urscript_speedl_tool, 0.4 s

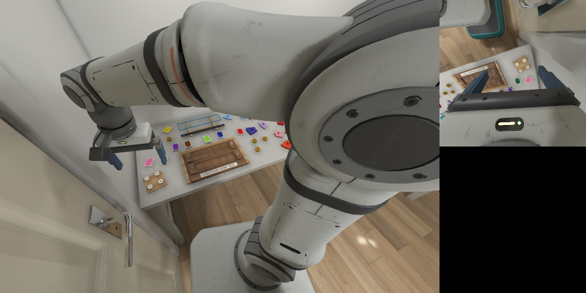R -216 371 265, 0 100 0, -99 0 -15, 110. Base. Camera 1444, 0 75 66, 100 0 0

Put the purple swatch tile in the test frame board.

speedl(in_tool([-0.020, -0.003, 0.013, 0.00, 0.00, 0.11]), a=5)
rq_move(93)
set_base([0.000, 0.000, 0.000])
